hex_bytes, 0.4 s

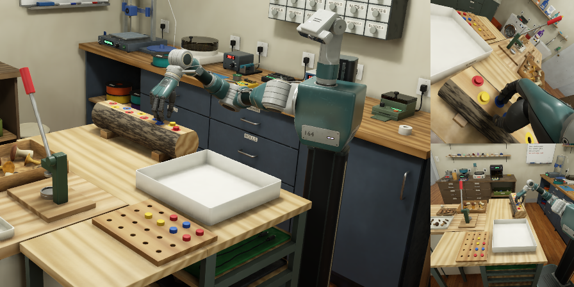R -146 657 2064, 0 100 1, -55 0 -84, 32, tips 15 23 124, 24 70 125, 6 70 124, -10 40 66, -22 39 59. Base. Camera 800, 2 34 94, 100 -6 0

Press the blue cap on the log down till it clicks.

7FF7D28BE800800800A408008008008008008008048107FF800800800800800800800800800
